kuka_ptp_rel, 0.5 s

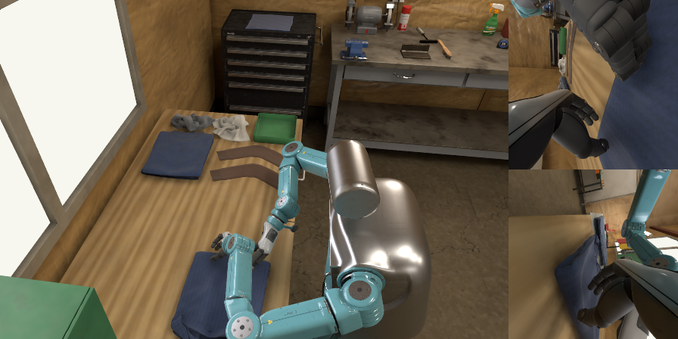R joints 79 49 -93 141 15 -47 13, 422 -38 864, 64 14 -75, 0 98 18, 38, tips 15 20 125, 21 73 125, 4 74 125. L joints 85 21 -85 105 42 -55 -13, 551 -41 863, 64 5 -77, 0 100 7, 38, tips 15 -21 124, 21 -73 126, 4 -74 126. Torso joints 210. Base. Camera 296 808 1979, 10 -76 -64, -99 -14 1

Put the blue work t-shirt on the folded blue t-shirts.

R: PTP_REL {A1 -3.29, A2 0.68, A3 -0.67, A4 -1.56, A5 -3.67, A6 2.11, A7 -0.24}
R: GRIP(38.2)
L: PTP_REL {A1 -1.91, A2 -0.63, A3 -0.78, A4 -0.92, A5 -2.46, A6 0.96, A7 0.53}
L: GRIP(38.1)
